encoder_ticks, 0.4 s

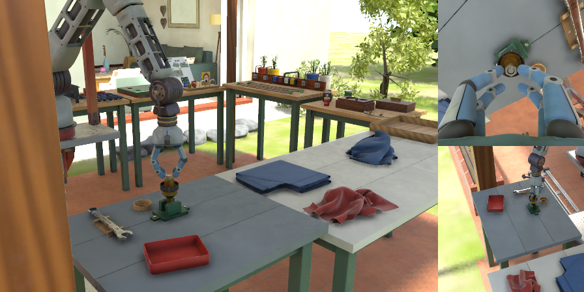R joints -22 37 114 0 28 145, 657 187 137, 0 0 -100, -55 -84 0, 22, tips 18 -19 146, 18 19 147, -18 19 146, -18 -19 146. Torso joints 556. Camera 1692 -491 590, -73 62 -29, 65 76 0
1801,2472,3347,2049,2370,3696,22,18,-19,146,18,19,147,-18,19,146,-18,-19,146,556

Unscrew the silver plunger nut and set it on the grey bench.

1820,2465,3363,2053,2363,3102,2,18,-14,146,18,11,145,-18,11,145,-18,-11,145,556
